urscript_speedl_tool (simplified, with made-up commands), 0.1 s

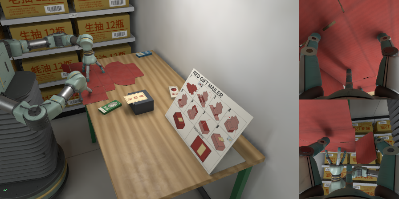R -421 783 1221, -21 67 72, -92 -38 8, 106, tips 0 -61 147, 53 31 147, -52 30 147. L -401 814 1453, 0 100 0, 91 0 41, 142, tips 0 82 147, 72 -42 147, -71 -42 147. Base. Camera 828, 0 58 82, 100 0 0

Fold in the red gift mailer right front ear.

right: speedl(in_tool([-0.094, -0.102, 0.033, -0.20, 0.10, -0.18]), a=5)
right: rq_move(64)
right: set_thumb([0.000, 0.000, 0.000])
right: set_index([0.000, 0.000, 0.000])
right: set_middle([0.000, 0.000, 0.000])
left: speedl(in_tool([0.000, 0.000, 0.000, 0.00, 0.00, 0.00]), a=5)
left: rq_move(14)
left: set_thumb([0.000, 0.000, 0.000])
left: set_index([0.000, 0.000, 0.000])
left: set_middle([0.000, 0.000, 0.000])
set_base([0.000, 0.000, 0.00])
